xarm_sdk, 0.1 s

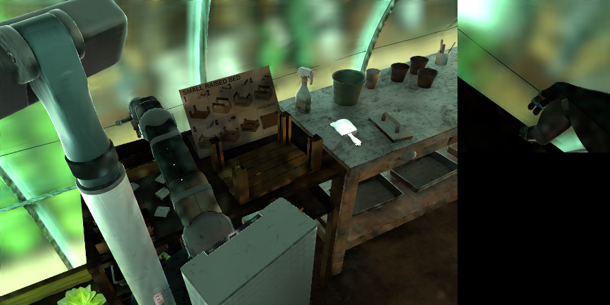R 853 -162 120, 18 4 -98, 93 -32 15, 35, tips 15 22 124, 24 72 125, 6 72 125. Base. Camera -378 215 908, 65 -44 -62, -62 -78 -10
arm.set_servo_cartesian([852.5, -161.6, 119.7, 171.2, -5.6, 71.7])
arm.set_gripper_position(310)
arm.move_thumb(15.1, 21.8, 124.5)
arm.move_index(23.7, 72.1, 125.2)
arm.move_middle(6.1, 71.6, 125.4)
base.move(0.0, 0.0, 0.0)

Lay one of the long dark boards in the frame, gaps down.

arm.set_servo_cartesian([855.9, -160.7, 112.4, 170.9, -5.8, 71.7])
arm.set_gripper_position(313)
arm.move_thumb(15.2, 21.5, 124.5)
arm.move_index(23.6, 72.4, 125.3)
arm.move_middle(6.0, 71.8, 125.4)
